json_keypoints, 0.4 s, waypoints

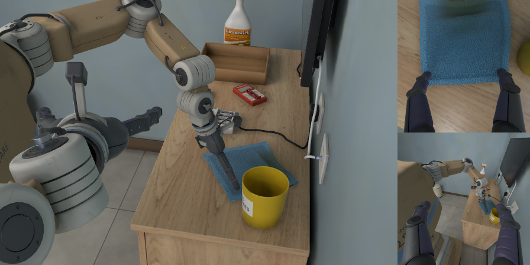R 290 10 1283, -23 91 -33, 97 24 -2, 126, tips 0 -74 146, 0 74 147. L 410 468 829, 30 18 -94, 51 -86 0, 126, tips 0 75 146, 0 -74 146. Camera 512 -476 1633, -14 79 -59, 98 19 1
{"right": {"points": [317.3, -99.7, 1322.8, 219.0, -7.1, 1284.0, 360.9, 27.3, 1281.5], "thumb": [0.0, -74.4, 146.1], "index": [0.0, 73.6, 146.7]}, "left": {"points": [373.4, 446.8, 941.2, 447.0, 405.2, 828.9, 372.8, 531.1, 828.8], "thumb": [0.0, 74.6, 146.4], "index": [0.0, -73.6, 146.5]}}

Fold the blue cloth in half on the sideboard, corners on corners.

{"right": {"points": [317.6, -100.2, 1322.6, 219.4, -7.6, 1283.8, 361.4, 26.8, 1281.5]}, "left": {"points": [360.7, 445.0, 926.3, 432.5, 401.8, 813.6, 359.3, 528.3, 813.2], "thumb": [0.0, 74.2, 145.5], "index": [0.0, -73.7, 146.2]}}
